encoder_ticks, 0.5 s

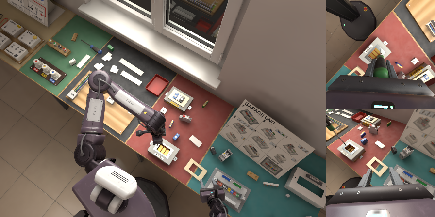R joints 63 87 -90 130 -26 -3 -114, 418 -177 167, 41 58 -70, 82 -58 0, 50. L joints 111 45 -116 127 -73 5 134, 372 161 194, 0 0 -100, 58 82 0, 29. Torso joints 807. Base. Camera 146 -132 1508, 26 28 -92, 75 -66 1
2761,3033,1021,3523,1756,2015,754,50,3310,2559,733,3491,1220,2109,3576,29,807,0,0,2048

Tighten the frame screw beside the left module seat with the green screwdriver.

2762,3032,1022,3523,1754,2016,756,50,3306,2552,721,3484,1230,2103,3585,0,807,0,0,2048
